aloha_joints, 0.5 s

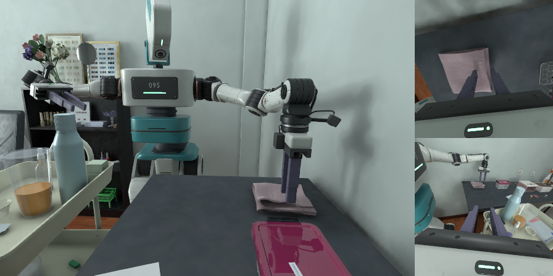R joints 104 109 -94 130 -33 56 -60, 341 -231 1000, 35 86 -37, 93 -37 0, 35. L joints 77 40 -54 43 63 -101 -96, 584 465 804, -2 0 -100, 100 -4 -2, 40. Torso joints 239. Camera 1139 282 1072, -97 -5 -22, -5 100 1
[1.339, 0.704, -0.940, 0.747, 1.091, -1.768, -1.672, 0.31, 1.817, 1.911, -1.633, 2.271, -0.571, 0.982, -1.047, 0.27, 0.239]

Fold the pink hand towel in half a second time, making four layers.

[1.354, 0.794, -0.873, 1.016, 1.124, -1.876, -1.473, 0.31, 1.817, 1.911, -1.633, 2.271, -0.571, 0.982, -1.047, 0.27, 0.239]
